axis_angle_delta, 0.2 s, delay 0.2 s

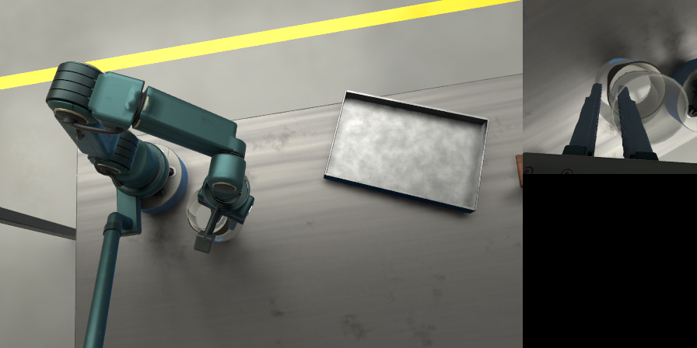R 164 -131 963, -20 -7 -98, -82 55 13, 20. Camera 283 -277 1678, -6 30 -95, 99 -13 -10

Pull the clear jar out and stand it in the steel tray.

position: 0.2 0.0 1.3; rotation: -0.70 0.70 0.14 6.6
